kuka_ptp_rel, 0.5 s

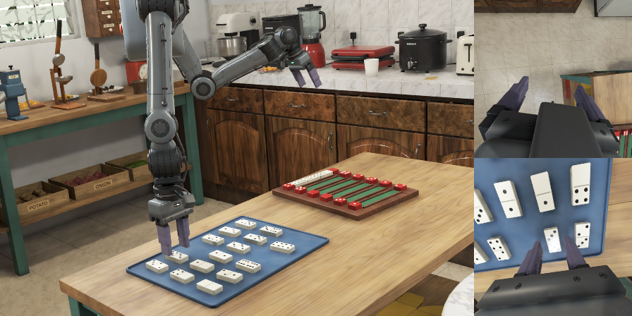R joints 32 100 -127 90 4 8 -43, -25 -667 861, 0 -1 -100, -80 -60 0, 44. L joints 18 8 -11 104 19 -98 12, 579 255 1057, 41 7 -91, 33 -94 7, 94. Torso joints 717. Base. Camera -57 -2026 1434, 14 95 -27, 98 -17 -8

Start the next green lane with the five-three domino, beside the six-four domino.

R: PTP_REL {A1 -3.21, A2 -4.45, A3 -0.31, A4 -3.71, A5 3.83, A6 0.29, A7 2.69}
R: GRIP(3.9)
L: PTP_REL {A1 -0.39, A2 -0.16, A3 0.05, A4 -0.29, A5 0.03, A6 0.66, A7 -0.08}
SET_torso({t1 4.4})
